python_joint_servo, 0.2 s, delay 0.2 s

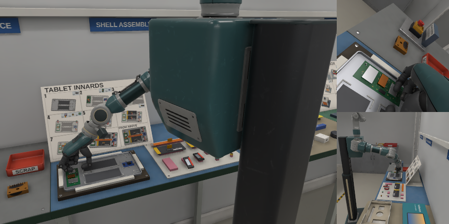R joints 79 8 -119 71 103 -22 -21, 533 151 13, 0 0 -100, 25 97 0, 14, tips 17 26 107, 18 67 108, 6 44 72, -10 41 62, -21 38 57. Torso joints 761. Base. Camera -290 382 530, 74 -57 -35, -61 -79 0
arm.servo_j([1.372, 0.135, -2.072, 1.233, 1.801, -0.378, -0.369])
arm.gripper.move(0.014)
arm.move_thumb(0.017, 0.026, 0.107)
arm.move_index(0.018, 0.067, 0.108)
arm.move_middle(0.006, 0.044, 0.072)
arm.move_ring(-0.010, 0.041, 0.062)
arm.move_little(-0.021, 0.038, 0.057)
torso.move(0.761)
base.move(0.000, 0.000, 0.000)

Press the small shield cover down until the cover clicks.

arm.servo_j([1.335, 0.130, -2.056, 1.197, 1.806, -0.384, -0.408])
arm.move_thumb(0.017, 0.027, 0.107)
arm.move_middle(0.006, 0.043, 0.073)
arm.move_ring(-0.010, 0.041, 0.065)
arm.move_little(-0.021, 0.039, 0.058)
